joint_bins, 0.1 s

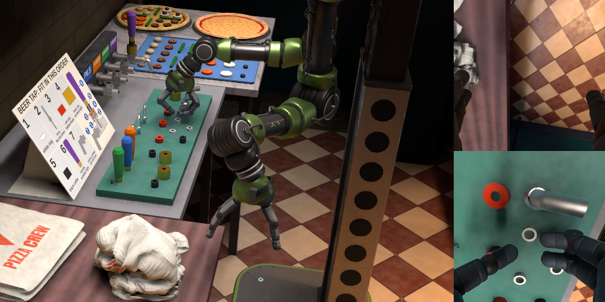R joints -4 -10 98 10 -48 165, 472 -178 28, 3 1 -100, -96 -26 -3, 22, tips 0 -20 130, 12 19 130, -12 19 130. L joints 60 -12 114 -36 -110 -65, 183 516 103, 10 17 -98, -100 -1 -10, 126, tips 0 75 145, 12 -74 147, -12 -74 147. Torso joints 751. Base. Camera 107 1697 994, 9 -86 -50, -99 -14 6

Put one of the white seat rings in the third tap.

128 128 128 128 128 128 44 128 128 128 128 128 128 128 128 128 128 128 128 128 128 128 255 128 128 128 128 128 128 128 128 128 128 128 128 128
